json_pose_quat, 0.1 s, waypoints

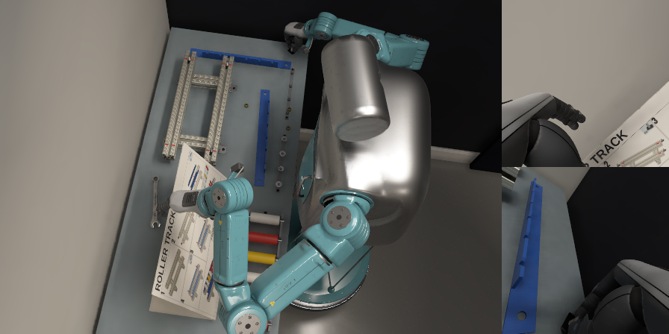R 218 -554 809, 0 0 -100, 79 -62 0, 0, tips 15 35 125, 16 55 126, 6 43 74. L 419 236 1142, 0 0 -100, -100 0 0, 96, tips 15 12 123, 21 -106 124, 4 -106 125. Base. Camera 262 657 2365, 2 -42 -91, -99 -14 4
{"right": {"position": [0.218, -0.554, 0.809], "rotation": [0.001, -0.900, -0.436, 0.000], "gripper": 0.000, "thumb": [0.015, 0.035, 0.125], "index": [0.016, 0.055, 0.126], "middle": [0.006, 0.043, 0.074]}, "left": {"position": [0.419, 0.236, 1.142], "rotation": [0.000, 0.707, -0.707, 0.000], "gripper": 0.096, "thumb": [0.015, 0.012, 0.123], "index": [0.021, -0.106, 0.124], "middle": [0.004, -0.106, 0.125]}, "base": [0.000, 0.000, 0.000]}

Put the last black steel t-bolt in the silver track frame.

{"right": {"thumb": [0.016, 0.045, 0.121], "index": [0.017, 0.046, 0.122], "middle": [0.006, 0.043, 0.071]}}
